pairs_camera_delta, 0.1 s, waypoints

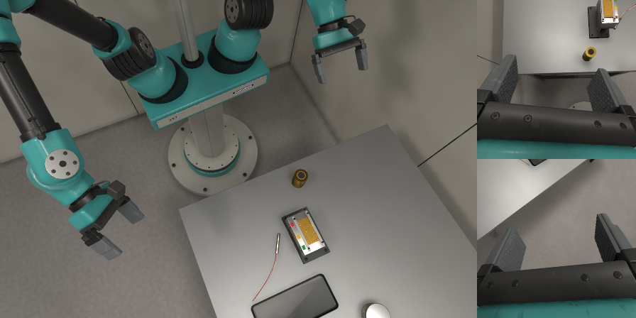R -242 158 673, 59 73 34, -17 53 -83, 94. L 259 -218 793, 31 90 30, -95 30 6, 94. Camera 1783, -1 -40 -92

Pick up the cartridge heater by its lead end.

R: grip=-40
